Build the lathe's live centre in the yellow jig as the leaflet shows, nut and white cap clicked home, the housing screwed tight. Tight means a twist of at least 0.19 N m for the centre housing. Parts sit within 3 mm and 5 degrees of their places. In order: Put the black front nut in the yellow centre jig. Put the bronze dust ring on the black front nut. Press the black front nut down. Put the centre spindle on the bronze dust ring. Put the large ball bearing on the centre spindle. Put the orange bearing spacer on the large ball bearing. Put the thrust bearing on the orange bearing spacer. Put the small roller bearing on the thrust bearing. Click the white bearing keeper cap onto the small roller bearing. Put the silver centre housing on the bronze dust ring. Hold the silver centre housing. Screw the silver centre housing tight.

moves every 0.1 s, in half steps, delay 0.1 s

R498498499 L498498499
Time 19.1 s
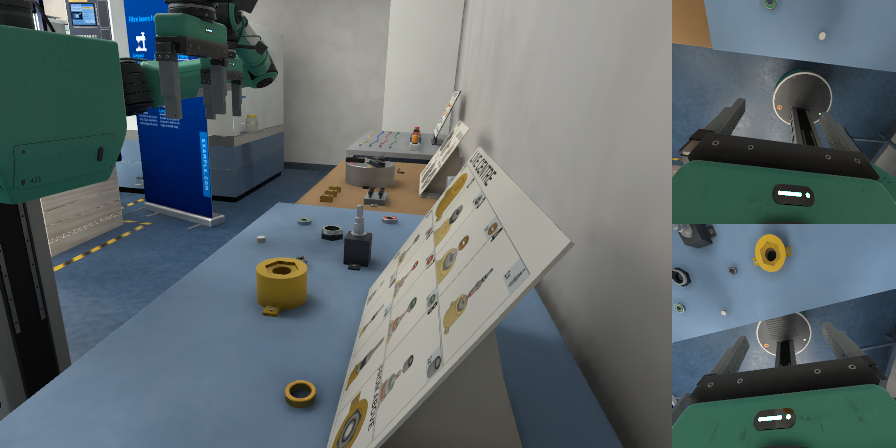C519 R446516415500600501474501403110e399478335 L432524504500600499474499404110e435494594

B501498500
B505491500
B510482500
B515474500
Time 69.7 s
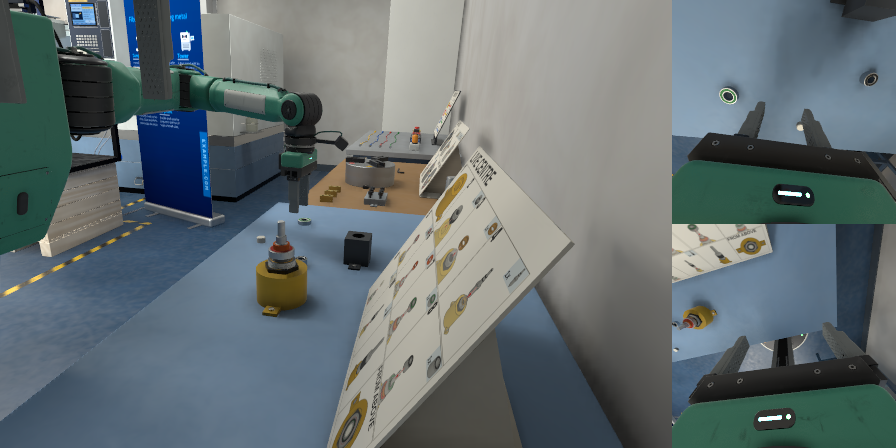C519 R459507322500600500475500403110e419472240 L479572484500600499474499403058e399510530

L499532594e468498503
L498526585
L498520569
L498512546
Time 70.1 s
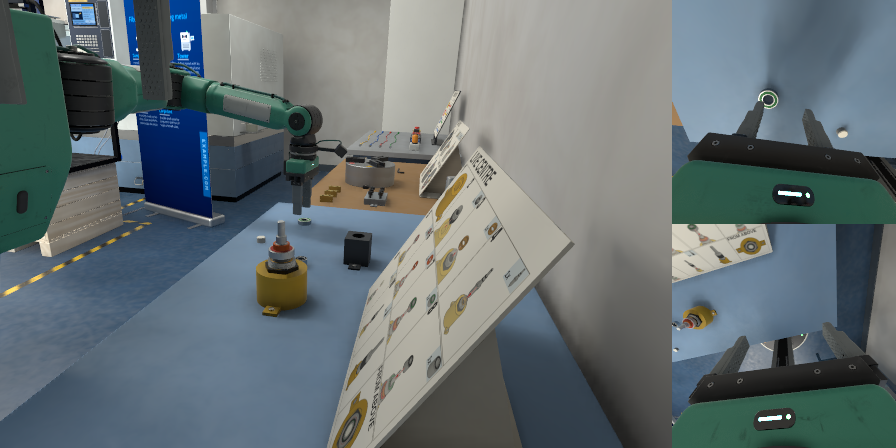C519 R459507322500600500475500403110e419472240 L479579504500600500474500403058e391509530

L498506523
hold
hold
hold
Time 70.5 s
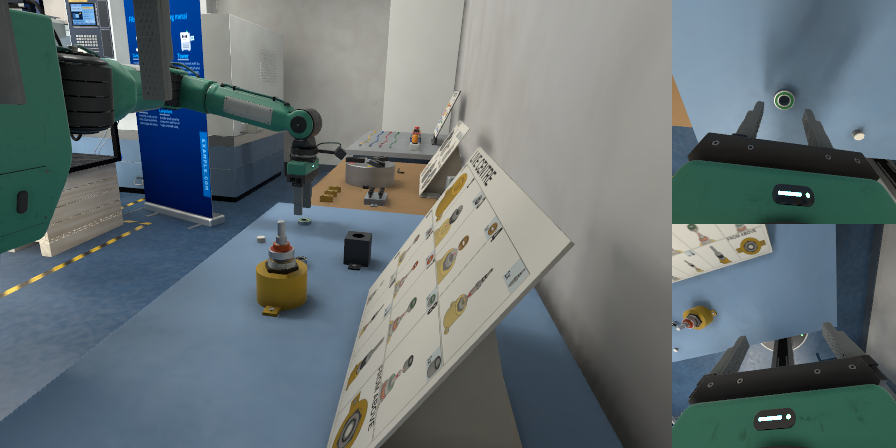C519 R459507322500600500475500403110e419472240 L479581509500600500474500403058e389509530

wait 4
L499496498
hold
hold
L498498499
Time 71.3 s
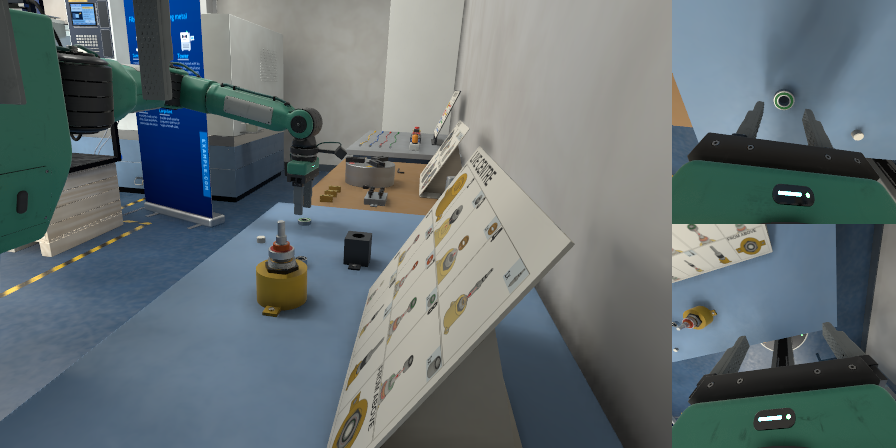C519 R459507322500600500475500403110e419472240 L479581509500600500474500403058e390509530

hold
L498500499
L501514498
L506528498
L506532498
L502530499
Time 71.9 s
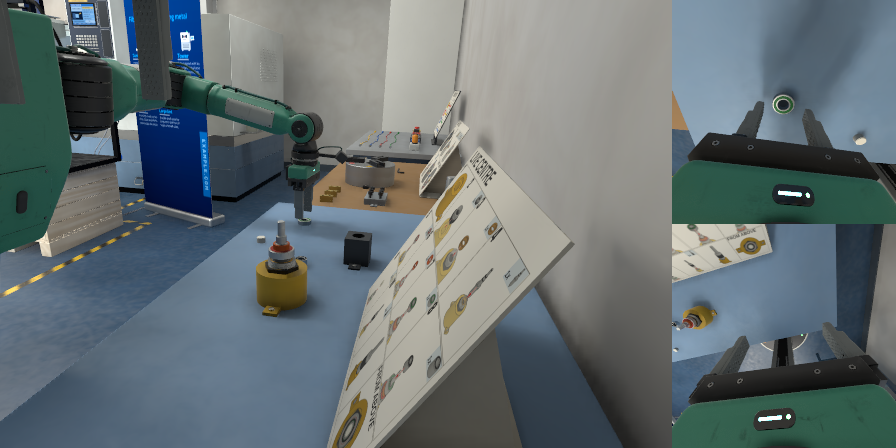C519 R459507322500600500475500403110e419472240 L480584508500600500474500403058e391509530

L499518498
hold
hold
hold
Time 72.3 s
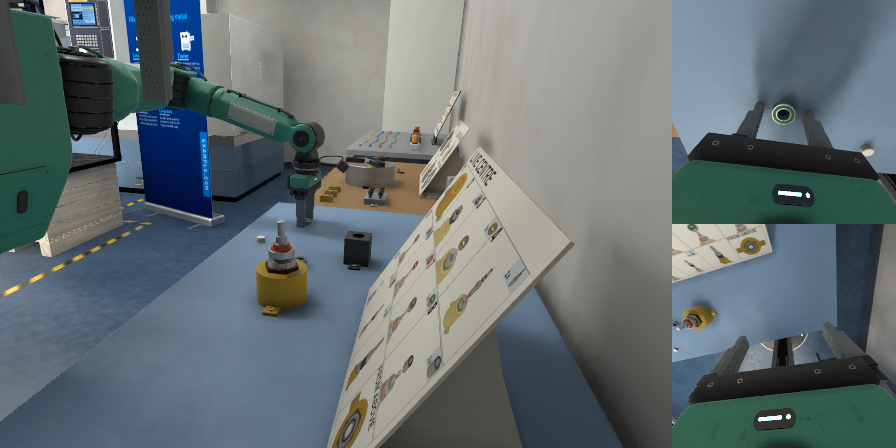C519 R459507322500600500475500403110e419472240 L481589508500600500474500403058e393509530

L498498499500500500460
L498498501500500500460
L498498501500500500460
L498496499500500500490
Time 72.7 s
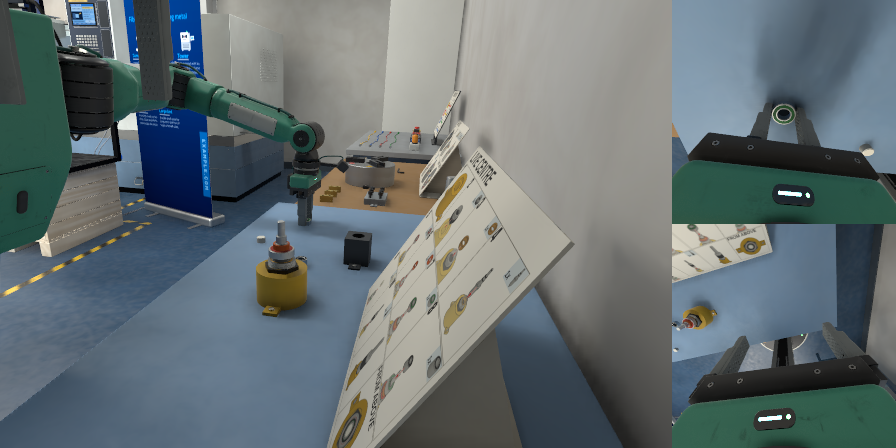C519 R459507322500600500475500403110e419472240 L481589508500600500474500403034e393509530

L496486495500500500490
L497466490500500500490
L499454465
L497456428e513508501
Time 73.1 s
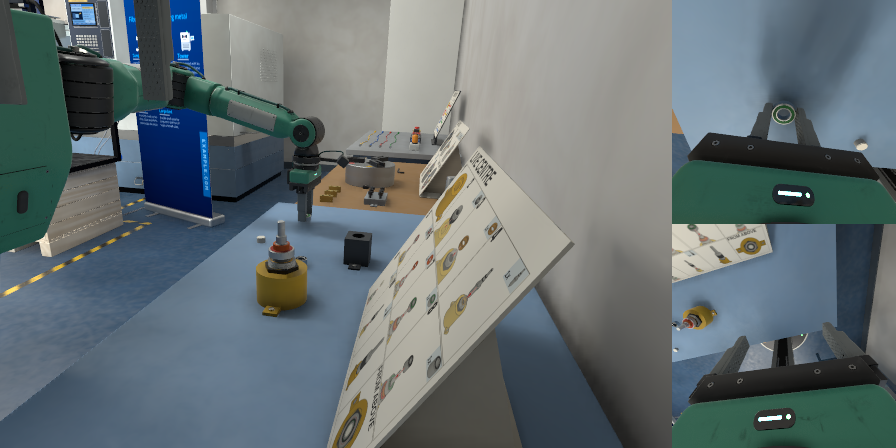C519 R459507322500600500475500403110e419472240 L481585507500600500474500403034e392508530

L495460406e525510499
L495462398e532504497
L495462400e541504499
L495462398
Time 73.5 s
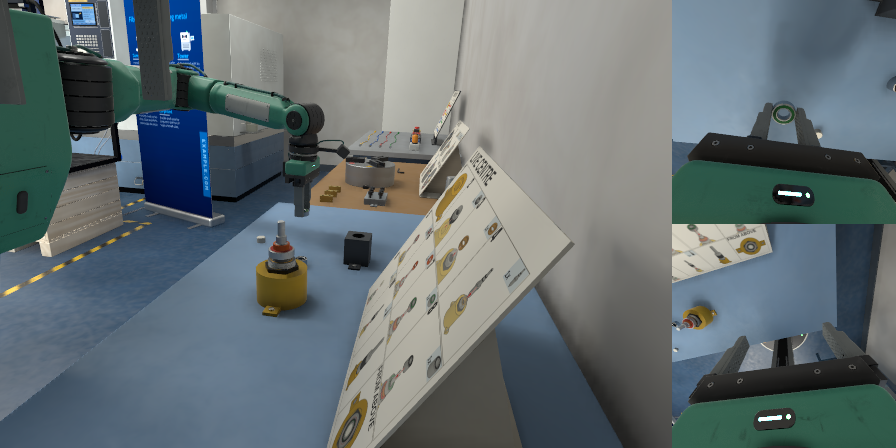C519 R459507322500600500475500403110e419472240 L480576487500600500474500403034e397510530

L495462398499500498500
L495464400
L495464400
L495462398
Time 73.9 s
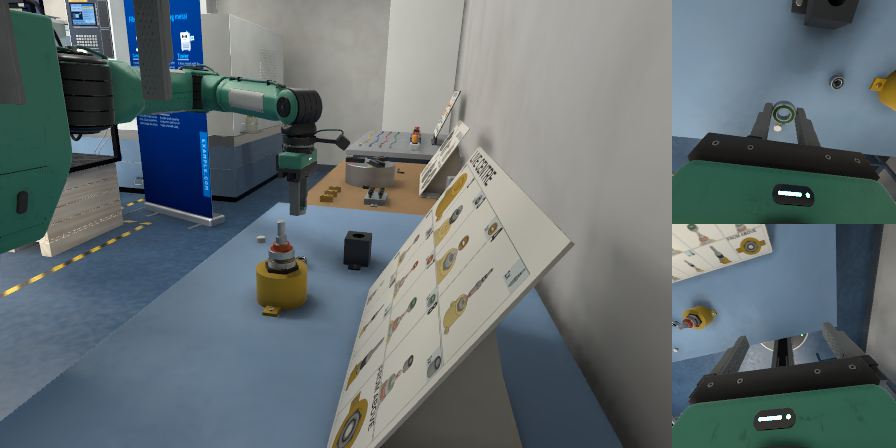C519 R459507322500600500475500403110e419472240 L479569465500600500474501403034e408510528

L495462398
L495462400
L495462398
Re502502501 L495462398e601488452
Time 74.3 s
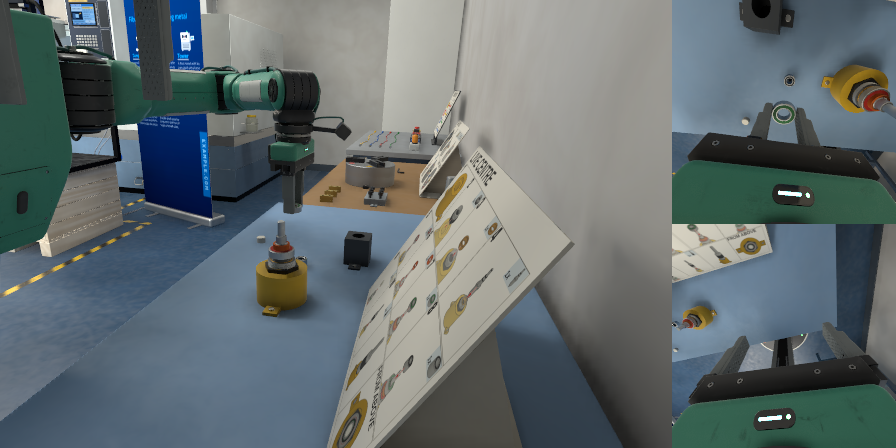C519 R459507322500600500475500403110e419472240 L478561443500600500474500403034e427511523

L495464398
L495462398
L495466404
L495468414
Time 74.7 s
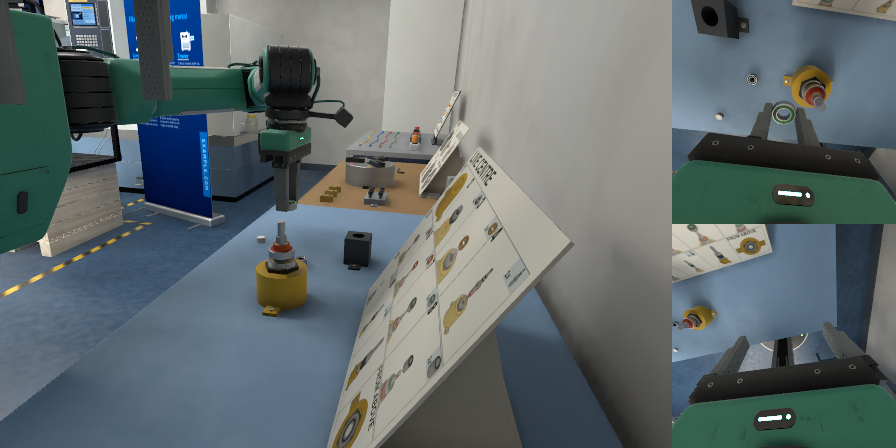C519 R459507322500600500475500403110e419472240 L478553420500600500474500403034e449508511

L495482437
L496500464
L496508486
L497504497
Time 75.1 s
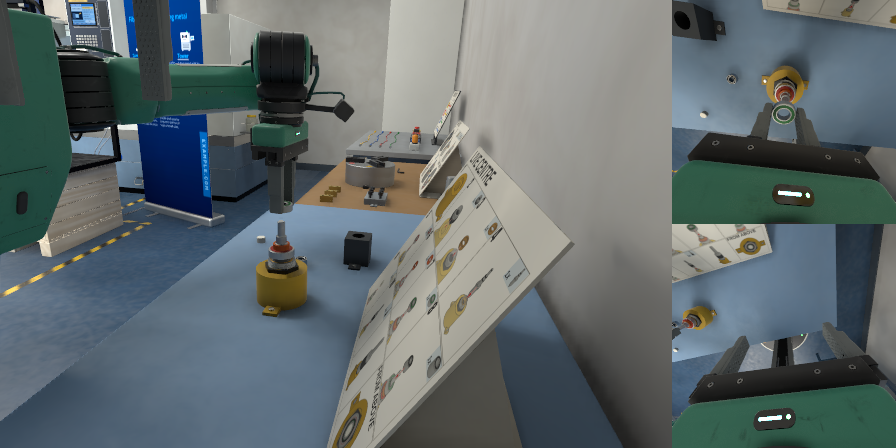C519 R459507321500600500475500403110e419472240 L477551409500600500474500403034e461507500

hold
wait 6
L496498501
hold
hold
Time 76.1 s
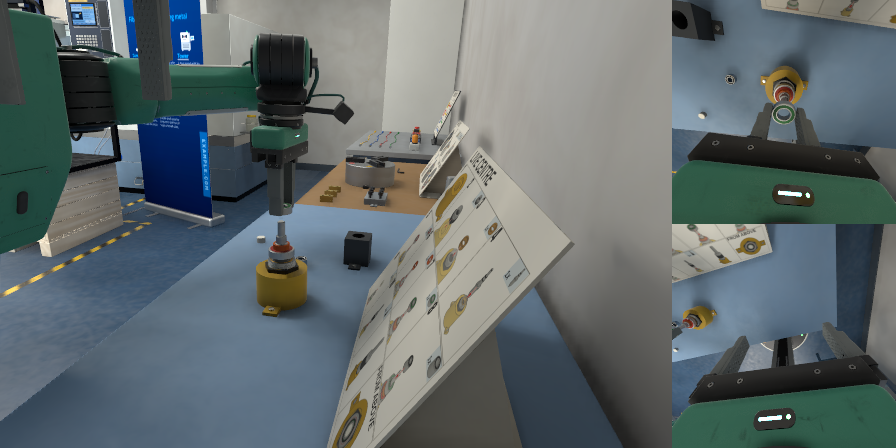C519 R459507322500600500475500403110e419472240 L477551409500600500474500403034e461507500

hold
L499504498
L499510498
L498520499e501502498
L498528499
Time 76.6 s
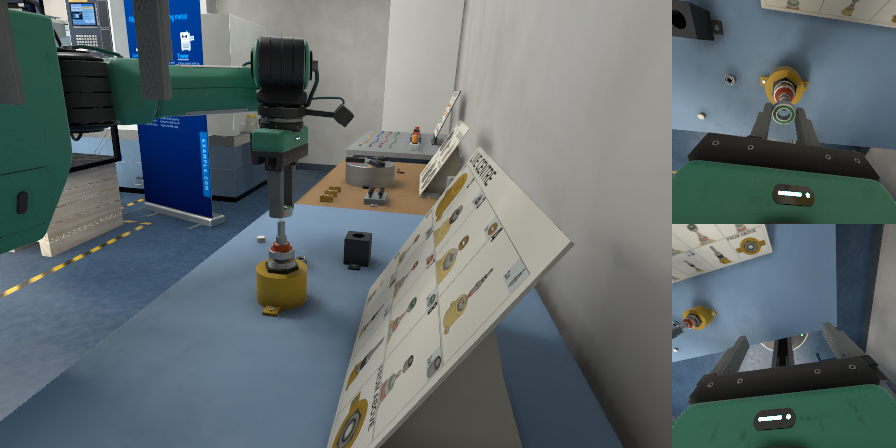C519 R459507322500600500475500403110e419472240 L477553409499600500474500403034e462507500

L498532499
L496536501
L498536501
L498530501
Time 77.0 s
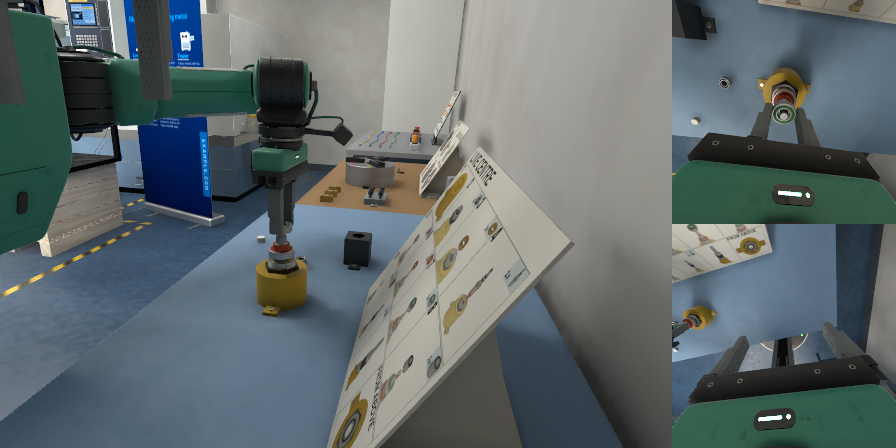C519 R459507322500600500475500403110e419472240 L477560409499600500474500403034e461510500

L498518499
L498504499
hold
hold
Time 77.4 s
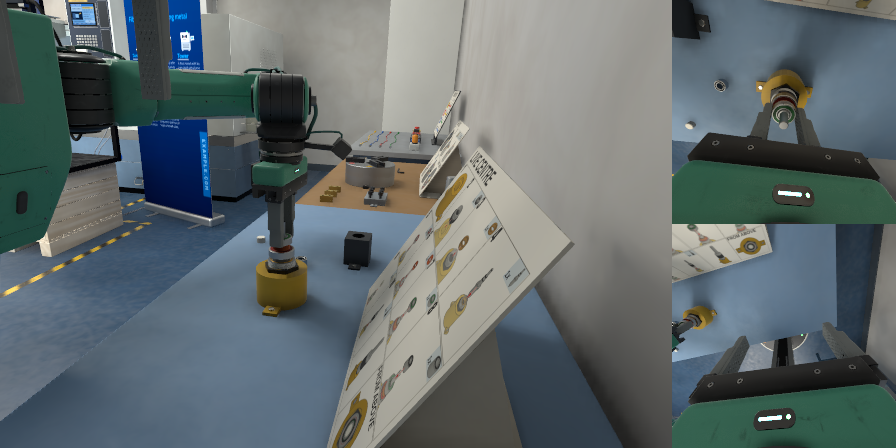C519 R459507322500600500475500403110e419472240 L477564409500600500474500403034e461511501

L498502499500500500517
hold
hold
hold
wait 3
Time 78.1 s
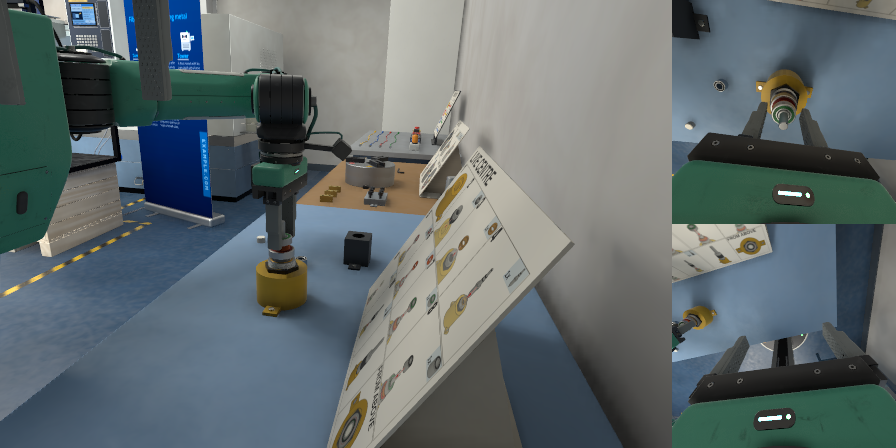C519 R459507322500600500475500403110e419472240 L477565409500600500474500403051e461512500

hold
L498484501
L498460501
L495436504
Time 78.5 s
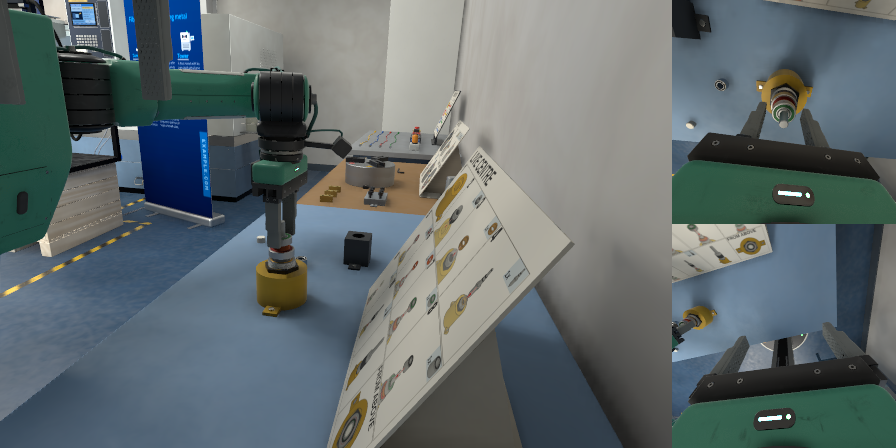C519 R459507322500600500475500403110e419472240 L477563409500600500474500403051e461511501

L486420510
L475446530
L463506554
L472552572
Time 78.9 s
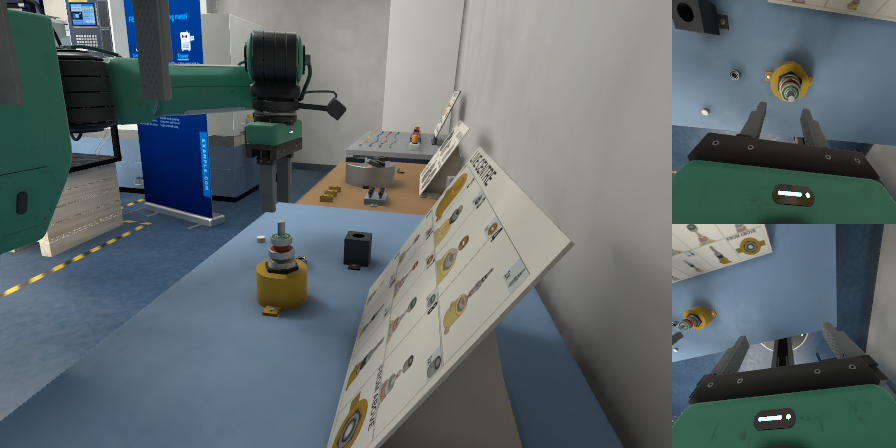C519 R459507321500600500475500403110e419472240 L474551413500600500474500403051e458507503

L498570575
L523572570
L535574569
L536568563
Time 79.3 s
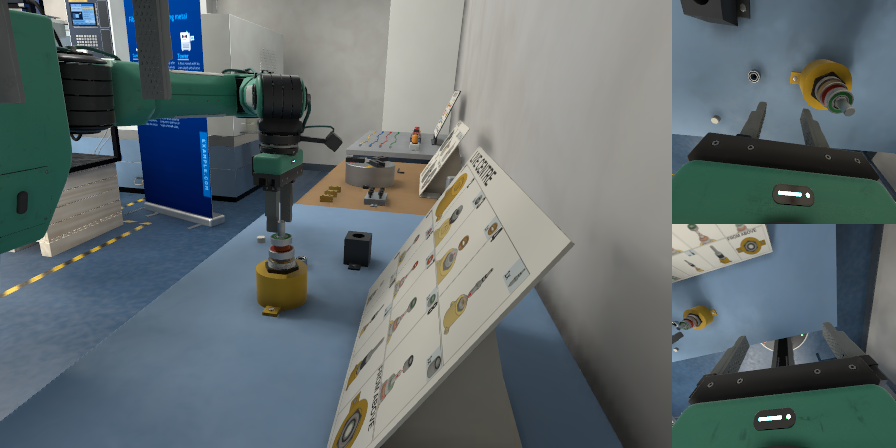C519 R459507322500600500475500403110e419472240 L475566429500600500474499403051e443512515

L530560558
L522544544
L516528529
L508514514
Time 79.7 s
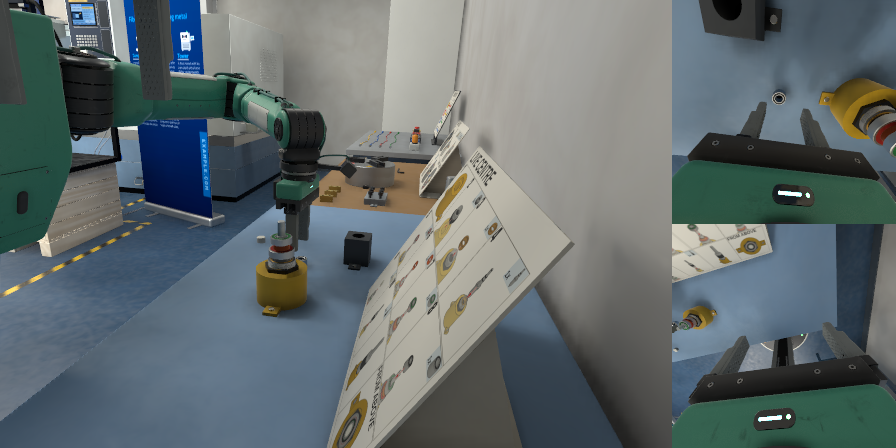C519 R459507322500600500475500403110e419472240 L482579441500600500474500403051e434514520

hold
hold
hold
hold
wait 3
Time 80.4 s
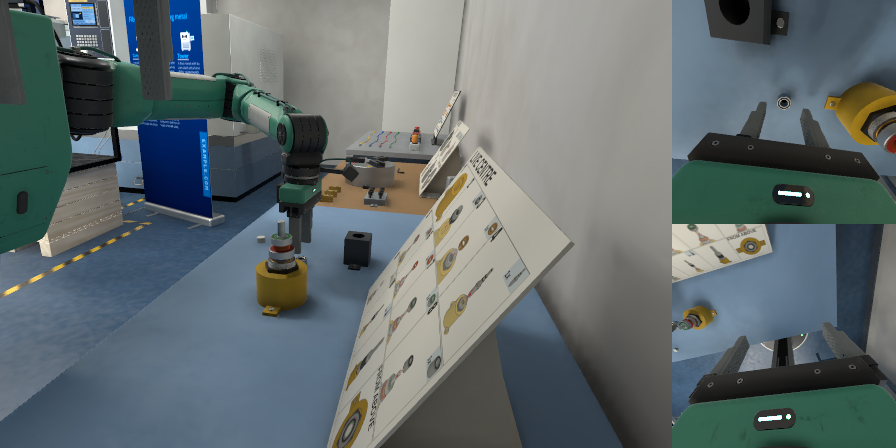C519 R459507322500600500475500403110e419472240 L483580442500600500474500403051e433514521

L499496496
hold
hold
hold
L499518498
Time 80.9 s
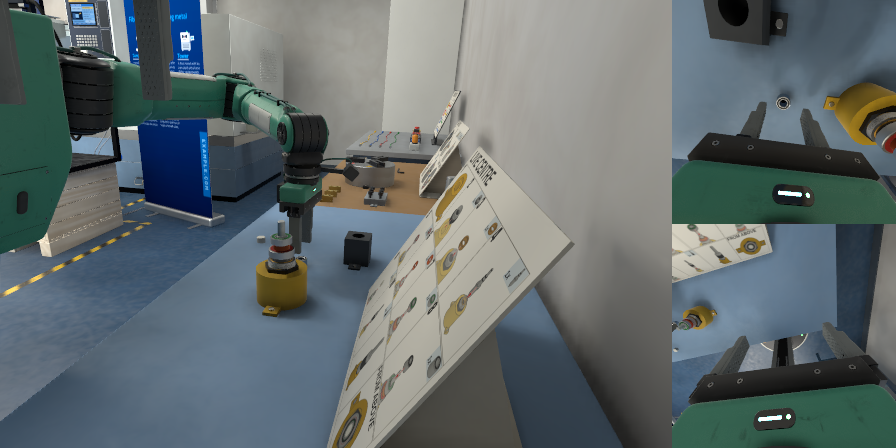C519 R459507322500600500475500403110e419472240 L483580442500600500474500403051e433514520

L502536499e513500494
L500540500
L499534498
L498522499
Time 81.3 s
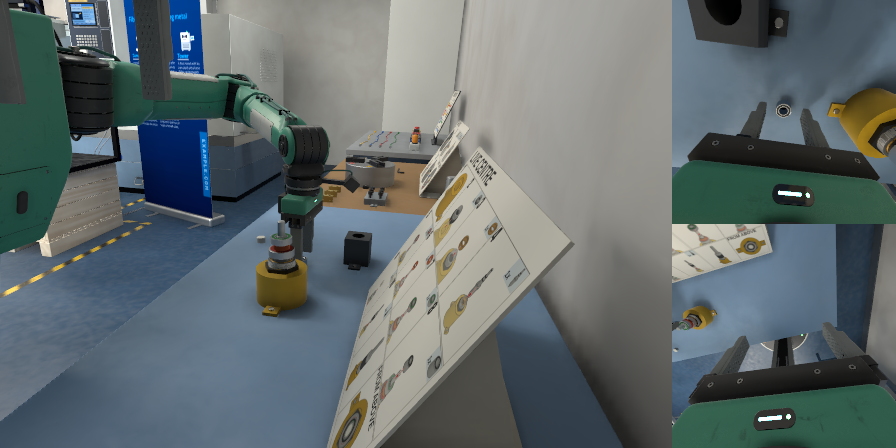C519 R459507322500600500475500403110e419472240 L483586442500600500474500403051e434514520

hold
hold
hold
L498496499500500500460
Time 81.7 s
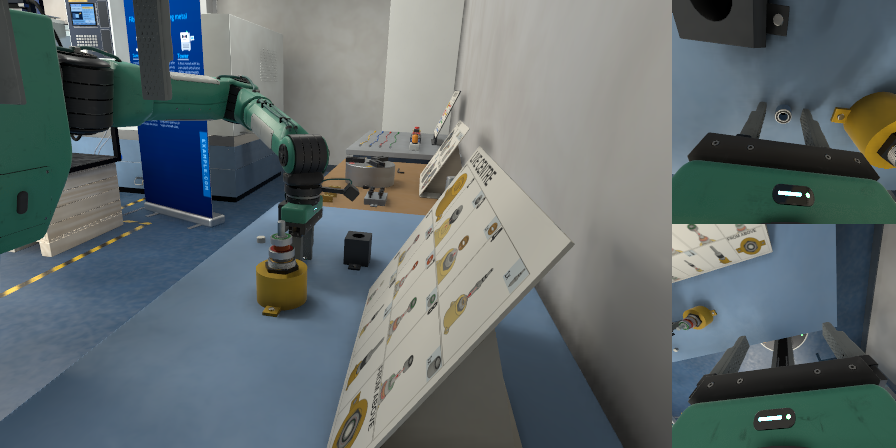C519 R459507322500600500475500403110e419472240 L483589442500600500474500403051e435515520

L498498499500500500460
L498498499500500500460
L498498499500500500477
hold
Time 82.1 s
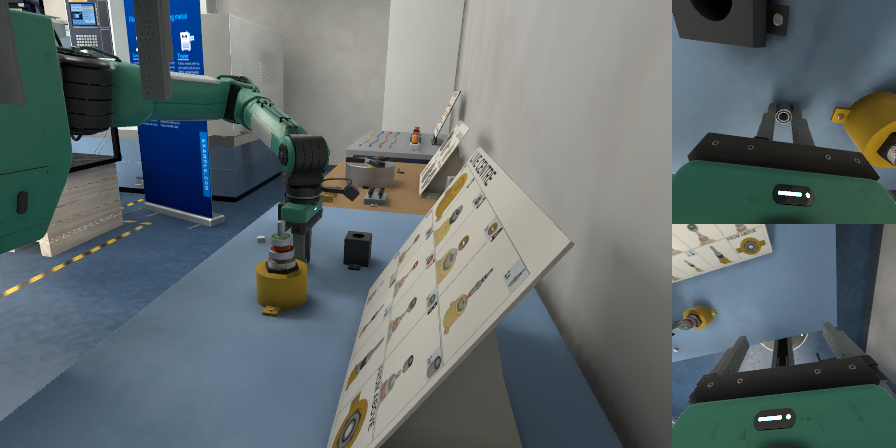C519 R459507322500600500475500403110e419472240 L483589442500600500474500403023e435515520

hold
L498486499
L498466499
L499440496
L498416492
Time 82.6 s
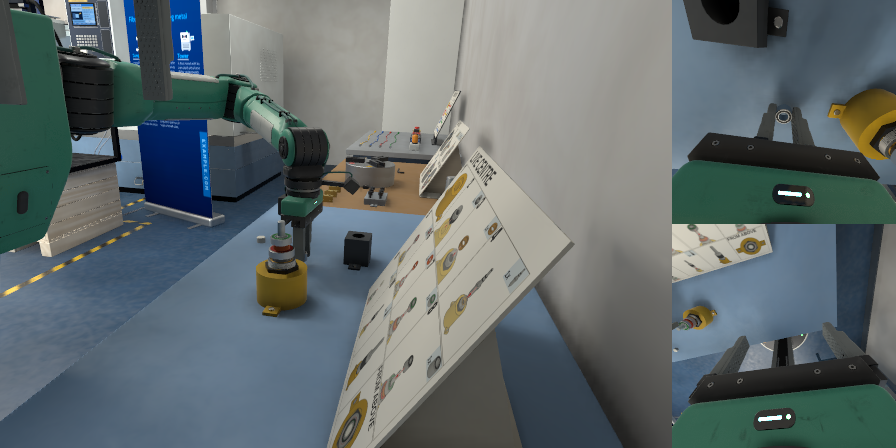C519 R459507322500600500475500403110e419472240 L483584442500600500474500403023e434514520

L494408479
L490416455
L486428433
L485436421
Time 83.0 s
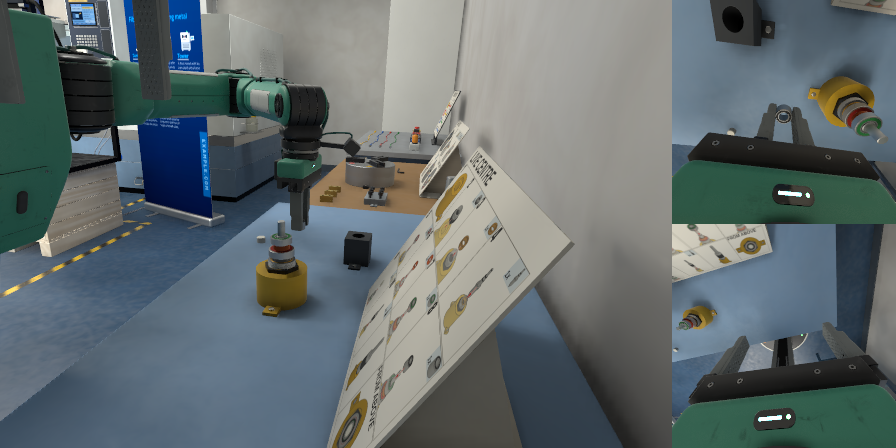C519 R459507322500600500475500403110e419472240 L482566435500600500474500403023e437512519

L484442417e573482449
L481444416e575474442
L483450422
L485460431
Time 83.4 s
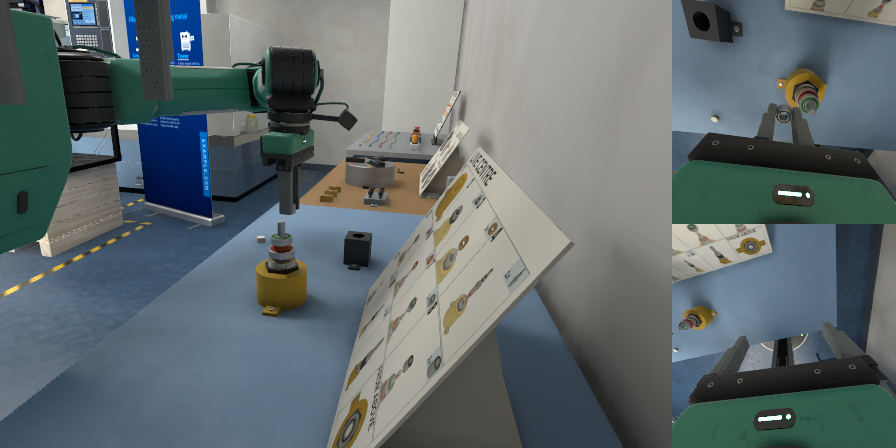C519 R459507322500600500475500403110e419472240 L479553417500600500474500403023e453508508

L489478451
L493502475
L495512491
L496506499499500498500
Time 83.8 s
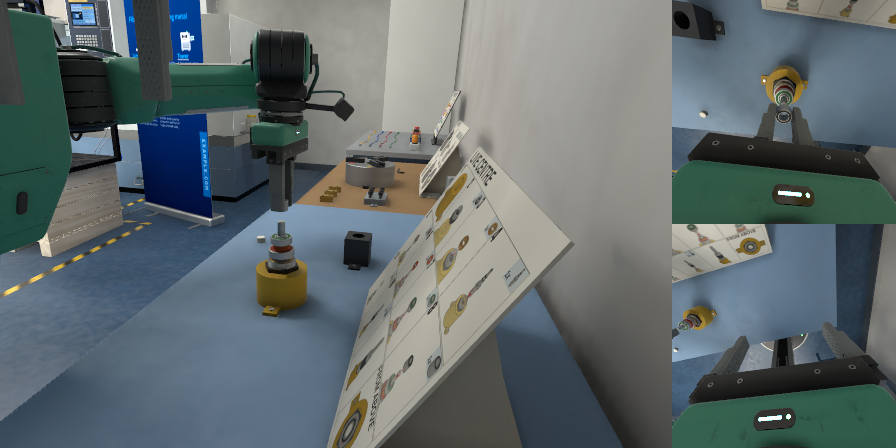C519 R459507321500600500475500403110e419472240 L477551409499600500474500403023e462506500

hold
hold
hold
hold
hold
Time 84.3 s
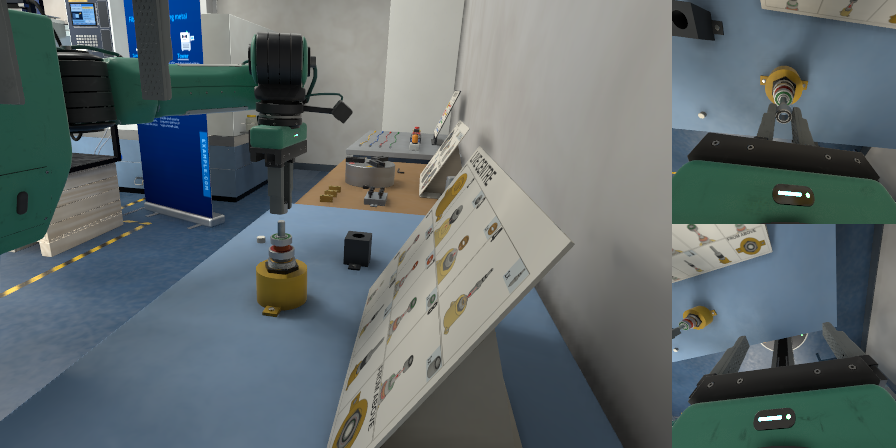C519 R459507322500600500475500403110e419472240 L477551409500600500474500403023e462506500

hold
L498500501
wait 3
L500502500
L500508500
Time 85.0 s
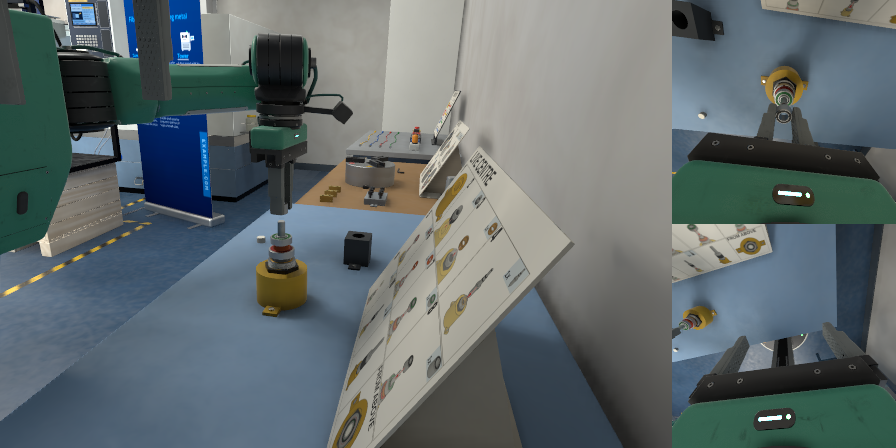C519 R459507322500600500475500403110e419472240 L477552409500600500474500403023e462506500

L500516500
L498520501
L498524499
L498526499
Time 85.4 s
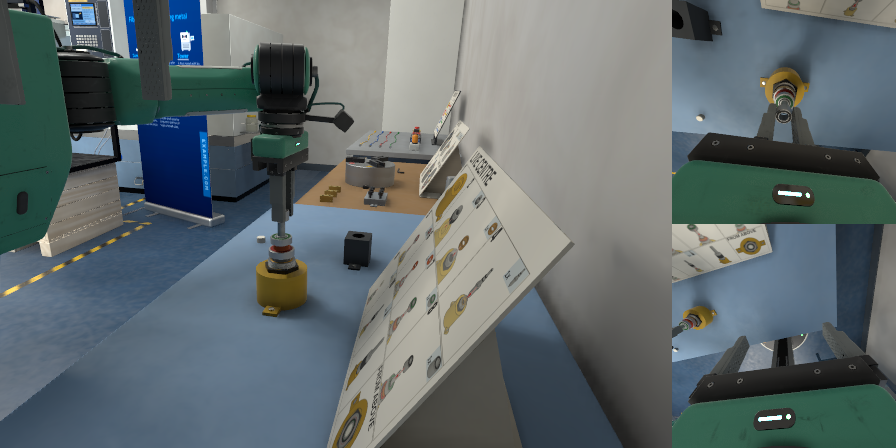C519 R459507322500600500475500403110e419472240 L477555409500600500474500403023e461508500

L498526501
L498522501
L498512499
hold
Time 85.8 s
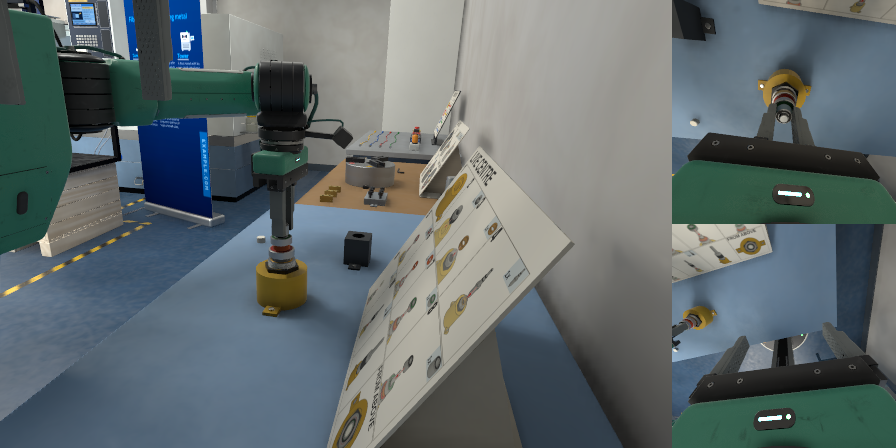C519 R459507321500600500475500403110e419472240 L477561409500600500474500403023e461510501

hold
L496502501500500500519
hold
hold
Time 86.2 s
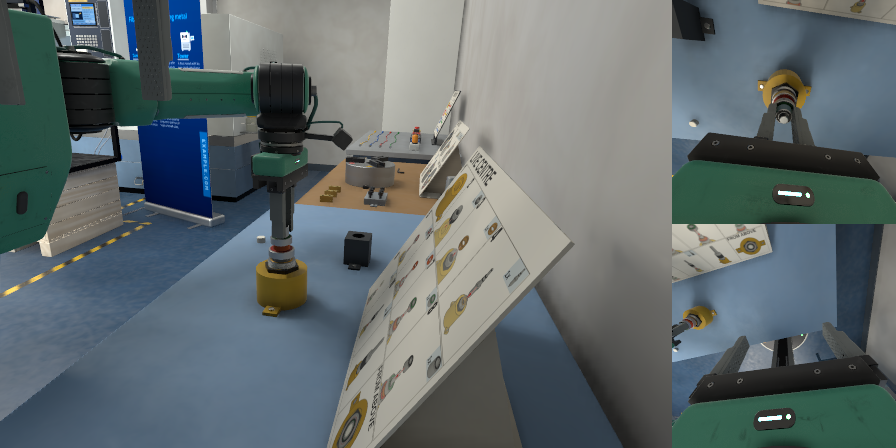C519 R459507321500600500475500403110e419472240 L477561409500600500474500403033e461510501

L498498499
L498492499
L498474499
L497454503
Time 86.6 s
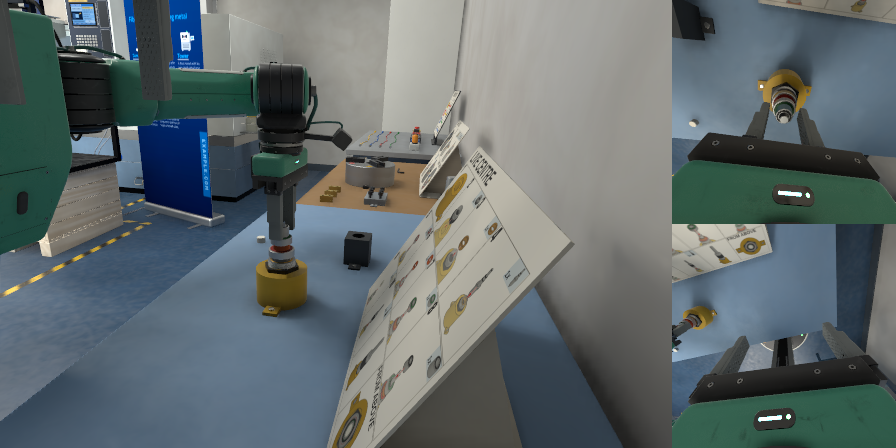C519 R459507322500600500475500403110e419472240 L477560409500600500474500403042e461510501

L493444519
L486448539e468478527
L476486565
L471526583501500502503
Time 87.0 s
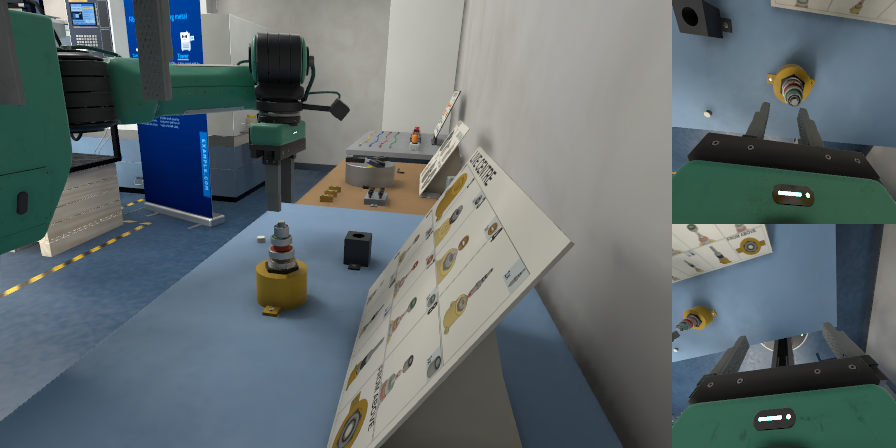C519 R459507321500600500475500403110e419472240 L475550415501600500474500403042e457507504

L469546591
L468548589
L470546587
L470544587
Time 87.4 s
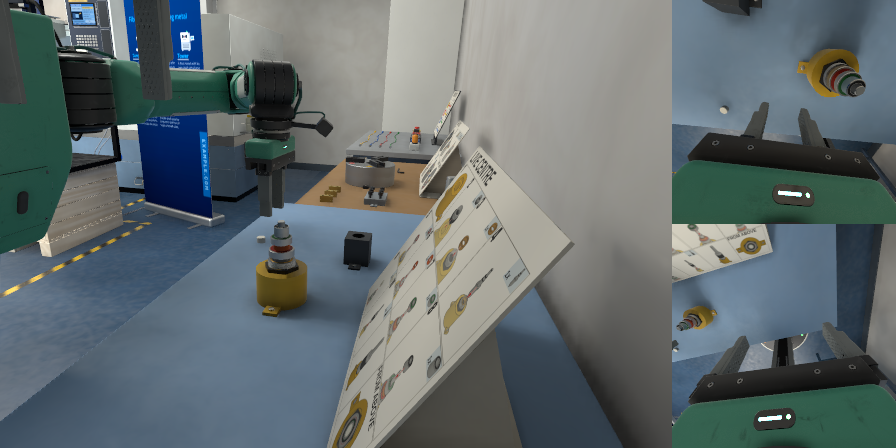C519 R459507322500600500475500403110e419472240 L469562437500600500474500403045e430511522

L468544589
L468544588
L470546589
L470544587e395496516
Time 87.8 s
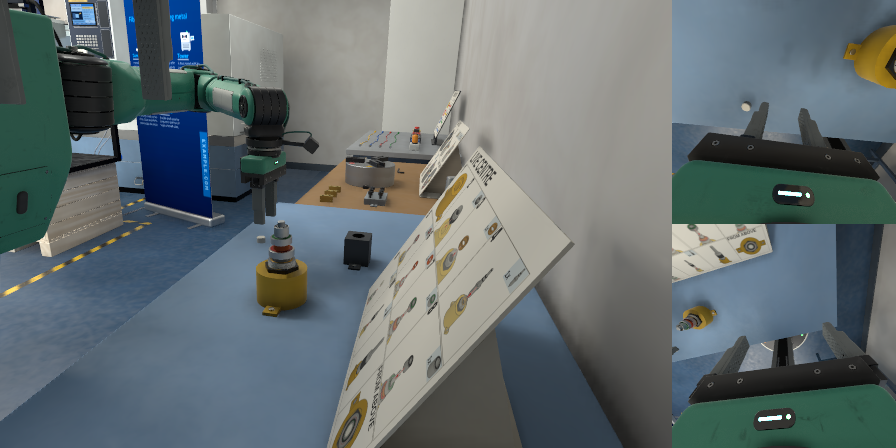C519 R459507322500600500475500403110e419472240 L463571454500600500474500403045e410510528

L472538578500500500500
L478532564
L483524546
L489514528
